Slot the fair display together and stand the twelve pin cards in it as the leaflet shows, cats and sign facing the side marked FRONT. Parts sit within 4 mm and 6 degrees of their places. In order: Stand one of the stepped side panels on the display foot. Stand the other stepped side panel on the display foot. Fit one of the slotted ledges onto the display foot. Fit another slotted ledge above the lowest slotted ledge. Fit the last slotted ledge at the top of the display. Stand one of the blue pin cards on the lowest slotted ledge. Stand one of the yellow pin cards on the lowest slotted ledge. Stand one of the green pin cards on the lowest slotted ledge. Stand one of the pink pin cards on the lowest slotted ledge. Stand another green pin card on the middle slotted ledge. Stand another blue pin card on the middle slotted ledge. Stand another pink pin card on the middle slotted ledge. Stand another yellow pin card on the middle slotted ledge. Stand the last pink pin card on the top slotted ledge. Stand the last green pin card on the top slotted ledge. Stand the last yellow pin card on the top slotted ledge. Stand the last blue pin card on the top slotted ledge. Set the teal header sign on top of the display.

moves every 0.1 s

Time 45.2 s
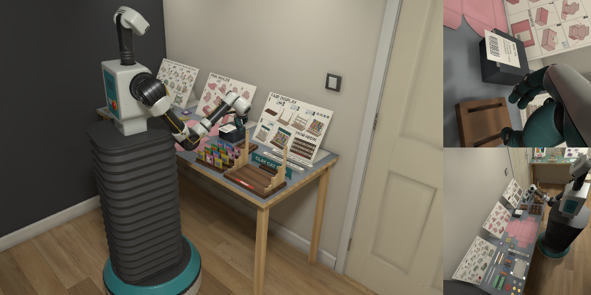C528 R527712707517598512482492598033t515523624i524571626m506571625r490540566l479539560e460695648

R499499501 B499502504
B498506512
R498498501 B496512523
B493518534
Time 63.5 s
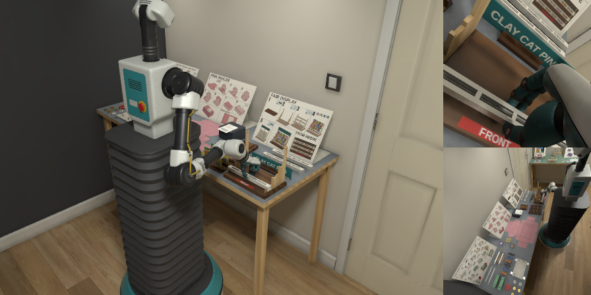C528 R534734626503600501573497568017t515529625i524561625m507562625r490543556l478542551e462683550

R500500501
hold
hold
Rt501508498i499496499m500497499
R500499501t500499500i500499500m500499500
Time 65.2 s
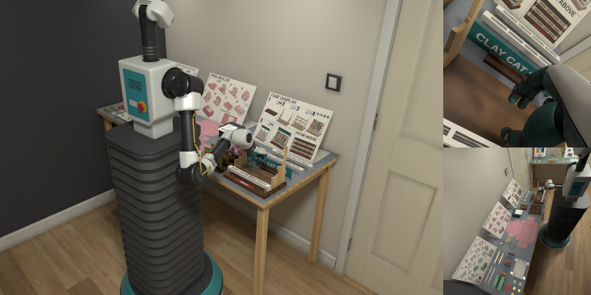C528 R544725636502600501573498569033t515523625i524571626m506571625r490540565l478539559e472687556

R542497545
R541498545499500500500
R541498544
R541498544500499500500
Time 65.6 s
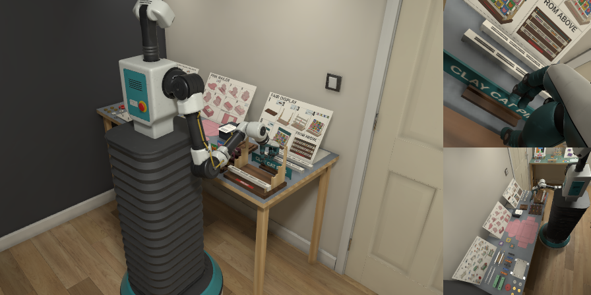C528 R560725653501600500572499569033t515523625i524571626m506571625r490540566l478540559e484693579

R541497543
R541497544
R542497544500500500500
R537504540
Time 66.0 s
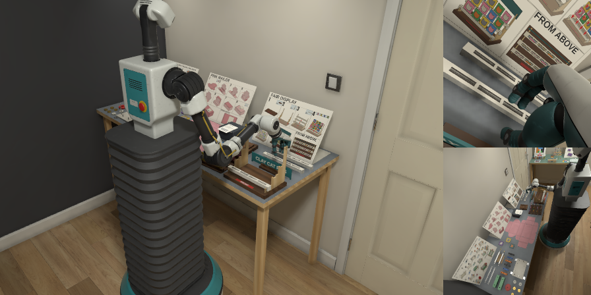C528 R576724669500600500572500570033t515523625i524571626m506571625r490540566l478540559e497691600

R527517529500500500500
R516527517
R506527507
R501519501
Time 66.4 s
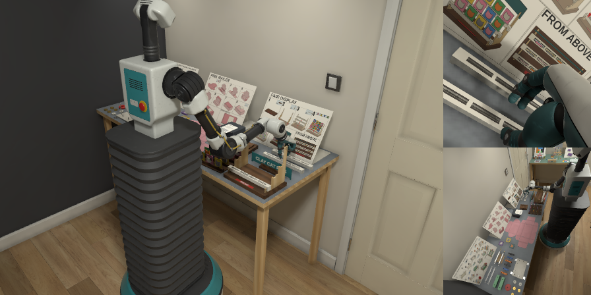C528 R583734676500600500572500570033t515523625i524571626m506571625r490540566l478540559e502687610

hold
hold
R498499500
hold
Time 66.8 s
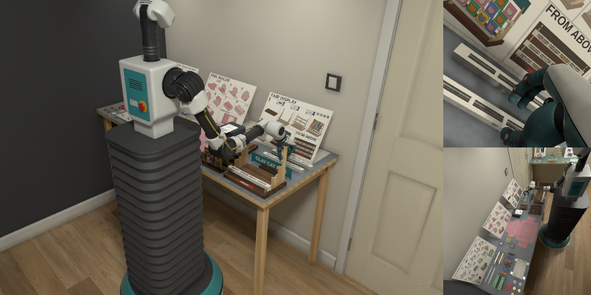C528 R582735676500600500572500570033t515523625i524571626m506571625r490540566l478540559e502687610

hold
hold
R499498499
R498497498
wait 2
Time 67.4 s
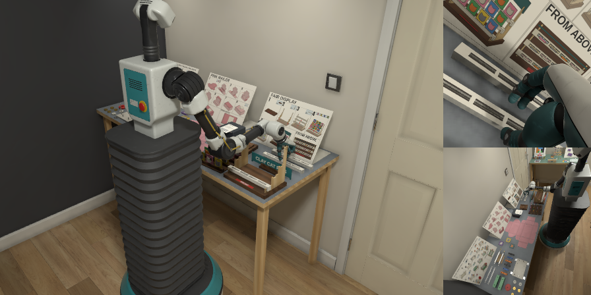C528 R582735675500600500572500570033t515523625i524571626m506571625r490540566l478540559e502687610

hold
R499502500
R499507500
R498511500
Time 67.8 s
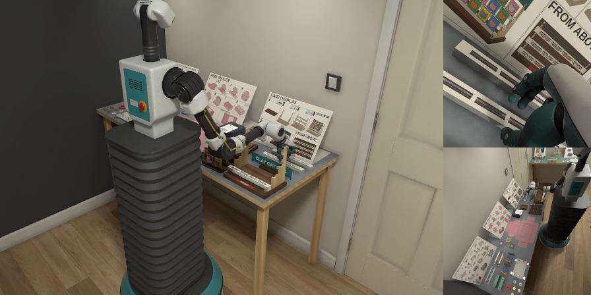C528 R582737675500600500572500570033t515523625i524571626m506571625r490540566l478540559e501687610

R498512500t500506500i500494500m500495500
R498511500
R499509500t500506500i500493500m500495500
R499505500t500505500i500493500m500495500
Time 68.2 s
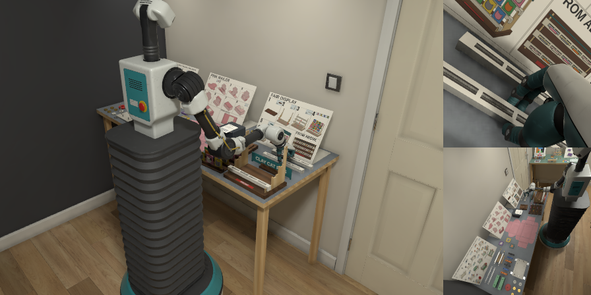C528 R582742675500600500572500570021t515529625i524564626m506565625r490540566l478540559e501687611

Rt500505500i500493500m500495500
Rt500500499i499498499m500495500
Rt500505498i499496498m500499499
Rt501511497i499494498m500497498r500500499l501500499
